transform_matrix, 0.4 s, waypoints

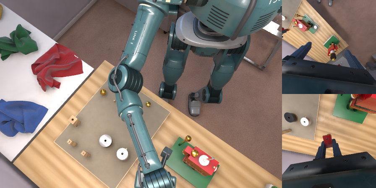R 600 -203 989, -1 -1 -100, 5 100 -1, 21. L 513 205 1315, 0 0 -100, 0 100 0, 110. Base. Camera 586 -240 1767, -34 -4 -94, -10 99 0
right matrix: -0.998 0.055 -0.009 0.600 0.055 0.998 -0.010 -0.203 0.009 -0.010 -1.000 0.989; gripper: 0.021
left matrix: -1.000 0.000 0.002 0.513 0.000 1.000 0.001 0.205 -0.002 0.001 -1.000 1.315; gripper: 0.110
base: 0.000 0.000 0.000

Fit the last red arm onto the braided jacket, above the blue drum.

right matrix: -0.890 -0.456 -0.005 0.605 -0.456 0.890 -0.006 -0.100 0.007 -0.003 -1.000 1.000; gripper: 0.011
left matrix: -1.000 0.000 0.002 0.513 0.000 1.000 0.000 0.205 -0.002 0.000 -1.000 1.315
